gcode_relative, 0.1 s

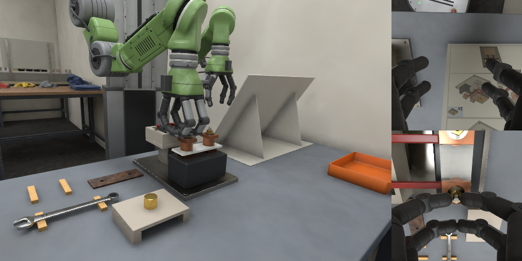R 476 -48 123, 0 0 -100, 97 25 0, 8, tips 19 -12 130, 18 12 130, -18 7 129, -18 -7 129. L 259 179 169, 0 0 -100, -20 98 0, 71, tips 18 44 147, 18 -43 146, -18 -44 147, -18 44 146. Base. Camera 948 -262 271, -86 45 -25, 46 89 5

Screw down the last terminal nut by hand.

T1 G91 G1 X0.0 Y0.0 Z0.0 A0.0 B0.0 C0.0 S12.8
T1 M100 (index) 0.0 1.8 -0.2
T1 M100 (middle) 0.0 2.2 0.4
T1 M100 (ring) 0.0 -2.2 0.4
T2 G91 G1 X0.0 Y0.0 Z0.0 A0.0 B0.0 C0.0 S72.0
